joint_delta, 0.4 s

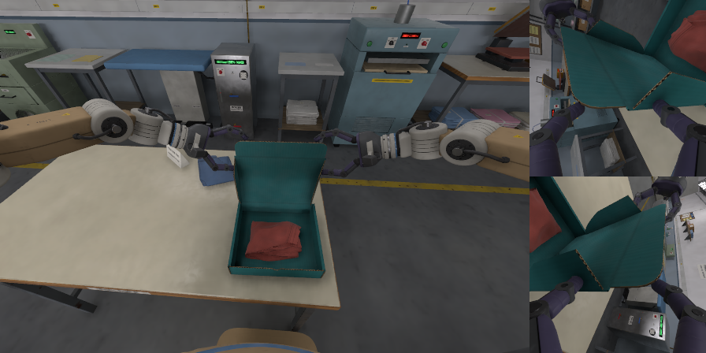R joints 90 42 -107 77 -12 34 93, 551 -136 310, 28 85 -44, 42 31 85, 84, tips 0 -51 146, 0 50 147. L joints 87 39 -97 78 -26 26 87, 551 111 310, 28 -81 -50, -40 38 -83, 84, tips 0 51 146, 0 -49 147. Torso joints 603. Base. Camera 99 5 675, 70 4 -71, 6 -100 0

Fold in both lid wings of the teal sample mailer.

R493500505503508497501485t500506501i500498500 L492501505504510497501485t500493501i500502500 B500500500
